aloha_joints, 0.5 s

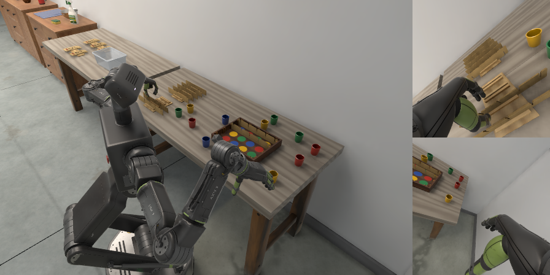R joints -10 86 55 115 91 -98 22, 347 -429 293, 0 0 -100, 100 0 0, 96, tips 15 -12 123, 21 106 124, 4 106 125, -13 107 122, -28 104 102. L joints 103 117 -100 85 93 -56 -14, 259 703 74, 0 -1 -100, -94 -34 0, 36, tips 15 -21 124, 24 -72 125, 6 -72 126, -10 -40 66, -21 -39 59. Torso joints 338. Base. Camera -30 -977 1012, 29 73 -62, 93 -38 0
[1.806, 2.041, -1.740, 1.479, 1.618, -0.974, -0.252, 0.37, 0.015, -0.021, 0.124, 0.024, -0.072, 0.125, 0.006, -0.072, 0.126, -0.010, -0.040, 0.066, -0.021, -0.039, 0.059, -0.180, 1.499, 0.967, 2.015, 1.588, -1.719, 0.390, 1.00, 0.015, -0.012, 0.123, 0.021, 0.106, 0.124, 0.004, 0.106, 0.125, -0.013, 0.107, 0.122, -0.028, 0.104, 0.102, 0.338, 0.000, 0.000, 0.000]

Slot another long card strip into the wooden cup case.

[1.809, 2.048, -1.834, 1.483, 1.628, -0.883, -0.261, 0.18, 0.015, -0.030, 0.124, 0.024, -0.061, 0.126, 0.006, -0.060, 0.126, -0.010, -0.040, 0.066, -0.022, -0.039, 0.060, -0.180, 1.499, 0.967, 2.015, 1.588, -1.719, 0.390, 1.00, 0.015, -0.012, 0.123, 0.021, 0.106, 0.124, 0.004, 0.106, 0.125, -0.013, 0.107, 0.122, -0.028, 0.104, 0.102, 0.338, 0.000, 0.000, 0.000]
